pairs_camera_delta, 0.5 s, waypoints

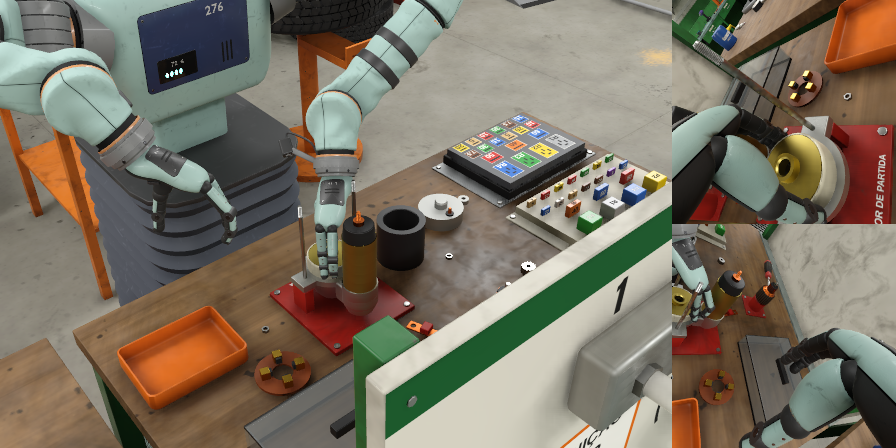R -168 4 910, 4 80 60, 98 9 -18, 74, tips 12 -4 105, 18 82 106, 3 82 105. L -10 43 1133, 4 80 60, 4 -60 80, 69, tips 13 1 104, 18 -81 107, 4 -80 105. Base. Camera 795, -3 -80 -60

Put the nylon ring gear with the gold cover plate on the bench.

R: position x=+1 y=+0 z=+0 rotation rx=-0.1 ry=-0.2 rz=+0.0 grip=+1 index index_x=+1 index_y=+1 index_z=+0 middle middle_x=+0 middle_y=+0 middle_z=+0 | L: position x=+0 y=-1 z=+0 grip=-20 thumb thumb_x=+0 thumb_y=-24 thumb_z=-1 index index_x=-1 index_y=+9 index_z=+1 middle middle_x=+0 middle_y=+12 middle_z=-1 | base forward=+0 left=+0 turn_left=+0.0
